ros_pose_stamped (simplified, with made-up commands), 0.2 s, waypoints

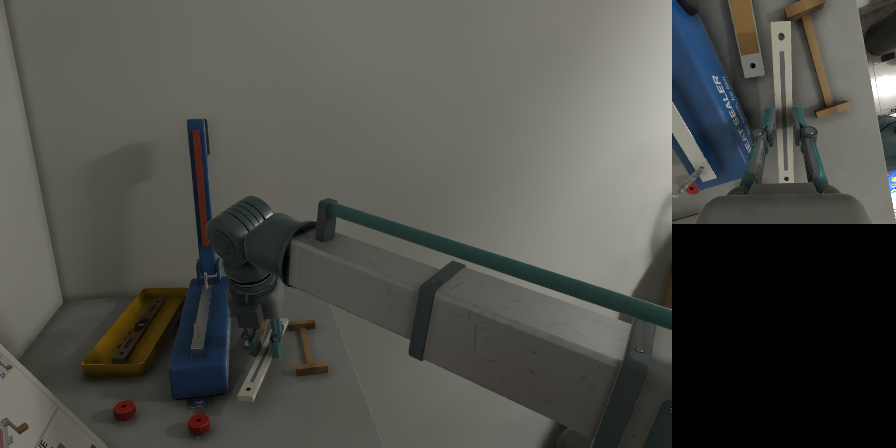R 550 -607 47, -9 -31 -95, -95 30 0, 21. Base. Camera 556 68 458, -17 -94 -30, -98 18 -1
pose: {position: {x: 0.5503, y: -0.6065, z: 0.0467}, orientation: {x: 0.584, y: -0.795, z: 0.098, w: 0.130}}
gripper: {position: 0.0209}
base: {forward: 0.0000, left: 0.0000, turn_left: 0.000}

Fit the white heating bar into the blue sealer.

pose: {position: {x: 0.5503, y: -0.6065, z: 0.0557}, orientation: {x: 0.584, y: -0.795, z: 0.098, w: 0.131}}
gripper: {position: 0.0091}
base: {forward: -0.0002, left: 0.0000, turn_left: 0.000}
